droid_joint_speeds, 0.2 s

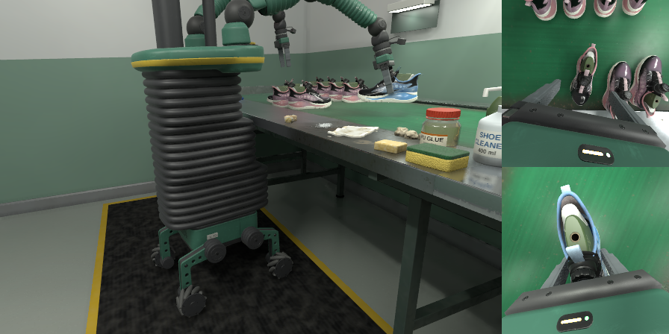R joints 8 65 -17 60 3 44 48, 646 -433 880, 13 -27 -95, -89 -45 0, 69. L joints 9 40 3 80 3 52 -30, 609 252 999, 14 -5 -99, -35 -94 0, 110. Torso joints 670. Base. Camera -553 -1301 989, 48 82 -30, 86 -51 -4

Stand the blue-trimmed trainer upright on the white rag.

[0.01, -0.18, -0.01, 0.13, -0.01, 0.05, -0.05, 0.46, 0.00, 0.01, 0.00, -0.01, 0.00, 0.01, 0.00, 0.00, 0.000, 0.000, 0.000, 0.00]
